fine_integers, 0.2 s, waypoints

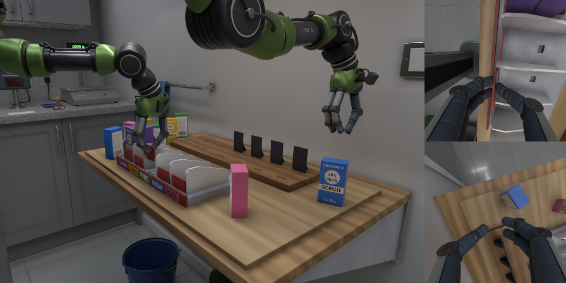R 656 -232 180, -17 -11 -98, -97 21 14, 23, tips 0 -21 146, 12 20 146, -12 20 146. L 300 120 110, -14 0 -99, 99 0 -14, 0, tips 0 6 144, 12 -8 146, -12 -7 146. Base. Camera -72 -621 338, 60 76 -25, 78 -62 0
65572,-23194,17963,18585,-22792,-330,2338,0,-2077,14561,1151,1980,14642,-1152,1962,14641,30043,12044,11015,-21435,-21481,1469,0,0,625,14417,1152,-763,14639,-1151,-749,14639,0,0,0

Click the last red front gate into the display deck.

65584,-23202,17952,18583,-22791,-331,2341,0,-2039,14553,1151,1931,14655,-1152,1928,14664,30055,11964,10970,-21433,-21482,1474,0,0,-2913,11644,1152,2433,12646,-1151,2449,12644,-15,5,1
